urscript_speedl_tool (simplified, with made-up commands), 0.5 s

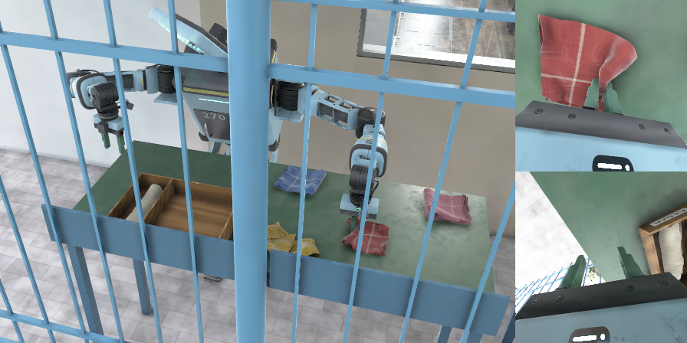R -501 1031 1613, 0 100 -1, 86 -1 -50, 58. L 319 1151 1311, 2 100 0, -96 2 27, 10. Base. Camera 1170, 0 58 82, 100 0 0

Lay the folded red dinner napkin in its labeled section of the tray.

right: speedl(in_tool([0.000, 0.000, 0.000, 0.00, 0.00, 0.00]), a=5)
right: rq_move(121)
left: speedl(in_tool([-0.001, 0.007, -0.087, 0.00, 0.00, 0.00]), a=5)
left: rq_move(242)
set_base([0.000, 0.000, 0.000])
